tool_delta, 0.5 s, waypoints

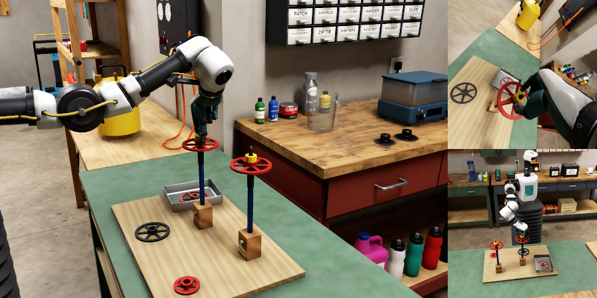R -68 349 1038, -1 100 0, -28 0 96, 20, tips 14 23 124, 15 72 126, 6 43 74, -10 40 66, -21 39 59. Base. Camera 650, 0 35 94, 100 1 0

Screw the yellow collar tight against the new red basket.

R500499500500500501492t500504500i500491500m500501500r500500499l500500500 B500500500
